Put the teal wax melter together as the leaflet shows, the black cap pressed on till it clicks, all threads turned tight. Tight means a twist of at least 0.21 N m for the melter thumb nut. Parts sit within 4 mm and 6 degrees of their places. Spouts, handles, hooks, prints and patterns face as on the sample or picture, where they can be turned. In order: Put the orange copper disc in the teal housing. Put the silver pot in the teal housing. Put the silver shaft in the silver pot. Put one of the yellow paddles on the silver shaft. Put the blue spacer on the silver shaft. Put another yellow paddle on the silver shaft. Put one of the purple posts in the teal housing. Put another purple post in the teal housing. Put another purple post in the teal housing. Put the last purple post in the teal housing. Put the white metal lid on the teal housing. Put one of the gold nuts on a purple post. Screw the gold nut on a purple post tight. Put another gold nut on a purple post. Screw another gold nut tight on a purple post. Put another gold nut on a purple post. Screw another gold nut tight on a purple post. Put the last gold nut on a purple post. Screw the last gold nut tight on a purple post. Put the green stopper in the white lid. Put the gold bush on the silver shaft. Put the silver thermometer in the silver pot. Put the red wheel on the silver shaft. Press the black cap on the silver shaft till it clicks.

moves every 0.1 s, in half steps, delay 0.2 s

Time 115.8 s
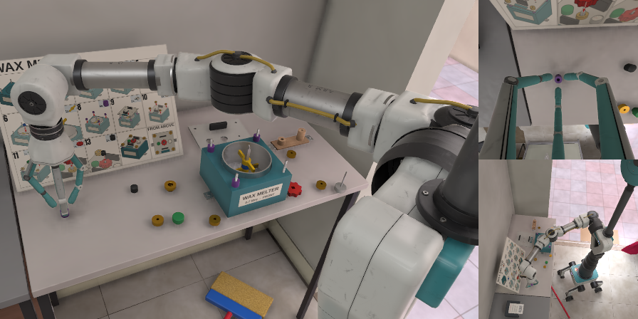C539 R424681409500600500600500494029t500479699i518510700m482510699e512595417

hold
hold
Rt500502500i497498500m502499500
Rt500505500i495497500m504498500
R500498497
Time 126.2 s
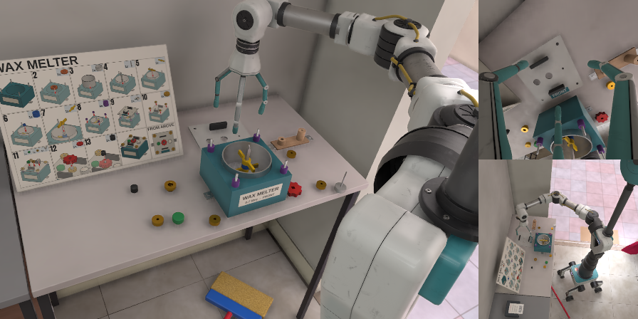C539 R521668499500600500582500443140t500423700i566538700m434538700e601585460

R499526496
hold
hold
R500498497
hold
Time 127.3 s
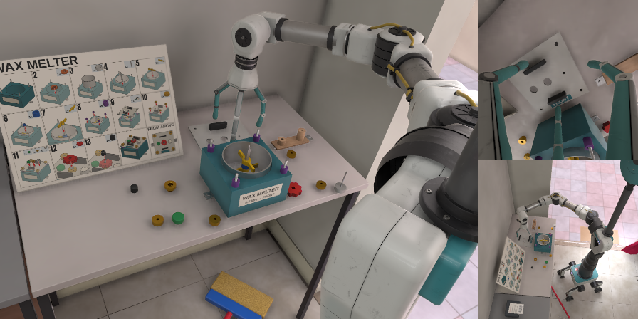C539 R521679499500600500581500441140t500423700i566538700m434538700e600589460

R500510497
hold
Rt500502500i499500500m502499500
Rt500507500i494497500m507496500
Rt500511500i491495500m510495500
Rt500511500i491495500m510495500
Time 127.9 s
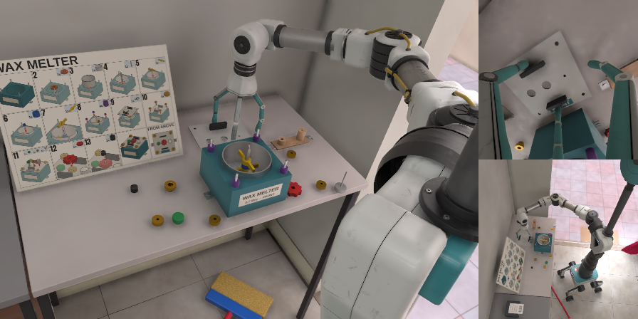C539 R521683499500600500581500442139t500424700i566538700m434538700e599591460

Rt500499500i491495500m499500500
Ri491495499
Ri491495499
Ri491494500
Rt500508500m510494501
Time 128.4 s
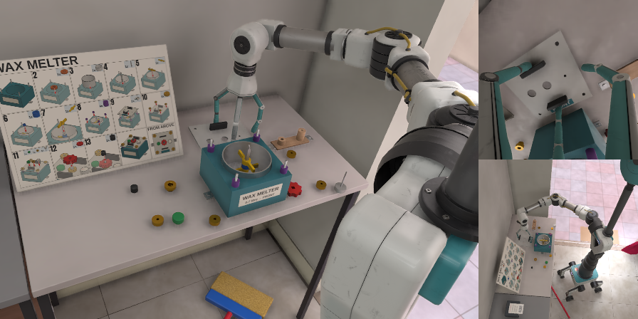C539 R521683499500600500581500442121t500430700i552530700m439536700e599591460

Rt500517500i485491499m521488500
Rt500523500i479488497m529483499
Rm527481499
Rt500526499i486493497m528474498
Ri493496499m525471498
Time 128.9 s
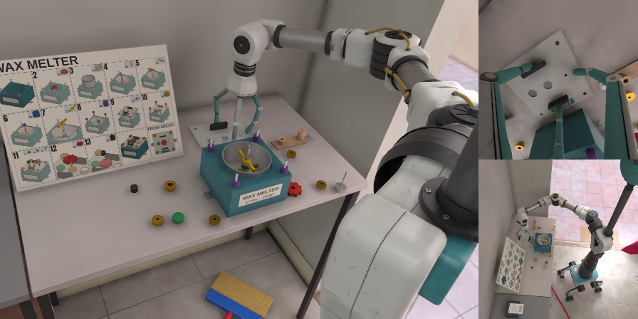C539 R520683499500600500581500442100t500434699i532518698m445538700e599591460

Rm523469497
hold
Rm522467498
hold
hold
Rm521466497
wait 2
R500494497t501524499m520465497
hold
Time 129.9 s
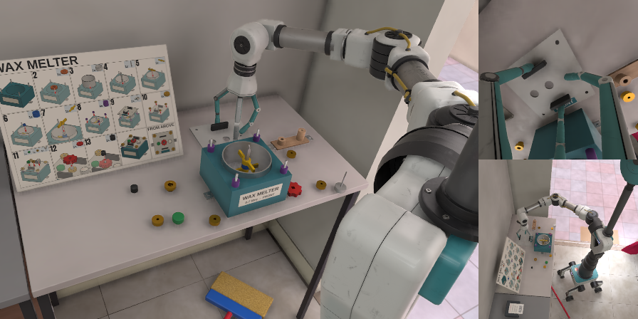C539 R521683499500600500582500442088t500436699i518510696m447539699e599591460

hold
R499464496
R499432496
R498392497
R499368496500498500500
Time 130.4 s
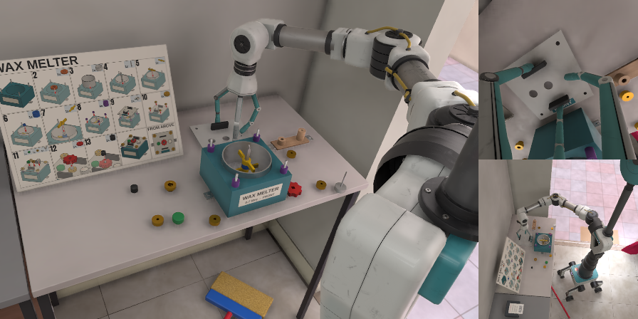C539 R521681499500600500582500442089t500435699i518510696m444537699e600591460

R501354494t501525500m522467498e506448501
R503354488500496500500e507446500
R510368459500496500500
R518392426500496500500
R525426395500496500500
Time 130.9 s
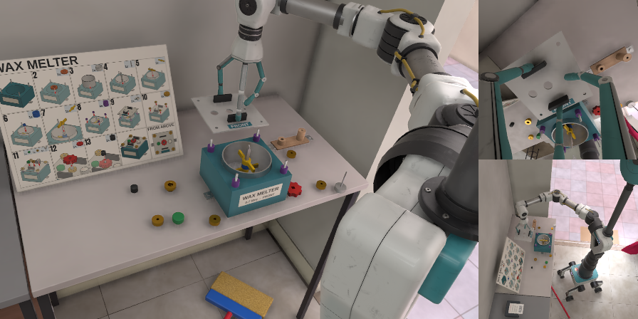C539 R521655498500600500582500443090t500435699i518510696m443537699e602582460

R531454376
R535476364500496500500
R534488359497496500500
R533494358497496500500
R532498363497496500500
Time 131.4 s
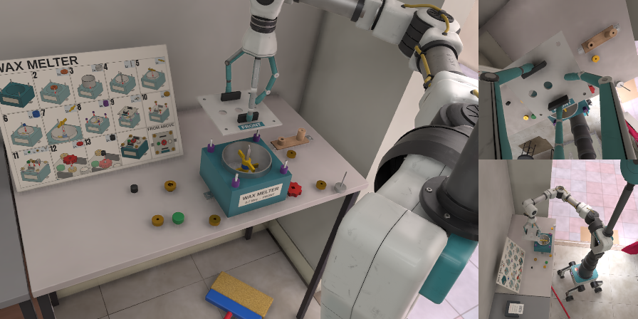C539 R526643476500600501584501446090t500435699i518510696m443536699e612577458

R529510383
R522518410e527506493
R513518446e521502495
R505508472
hold
